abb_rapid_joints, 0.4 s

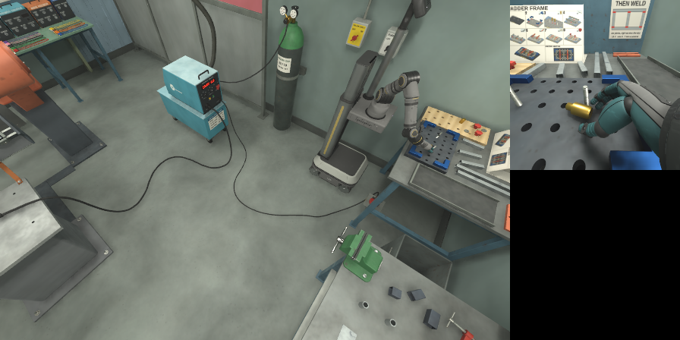R joints 63 27 18 117 75 46 -73, 454 -163 223, 24 66 -71, 94 -34 0, 40, tips 12 13 105, 18 66 105, 3 66 105. Torso joints 492. Base. Camera 150 -1578 1325, -36 43 -83, 78 62 -2
MoveAbsJ [62.6,26.7,17.6,117.2,75.5,45.6,-73.2], vmax, fine, tool0;
g_MoveTo 40.2;
Set_thumb [12.4,12.8,104.7];
Set_index [17.8,65.6,105.5];
Set_middle [3.3,65.7,104.9];
Set_torso [492.1];
Set_base [0.0,0.0,0.0];

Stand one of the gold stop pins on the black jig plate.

MoveAbsJ [64.0,21.5,19.9,127.1,88.9,40.3,-80.8], vmax, fine, tool0;
g_MoveTo 40.0;
Set_thumb [12.5,12.8,104.7];
Set_index [17.7,65.2,105.4];
Set_middle [3.3,65.8,104.9];
Set_base [0.0,0.2,0.0];
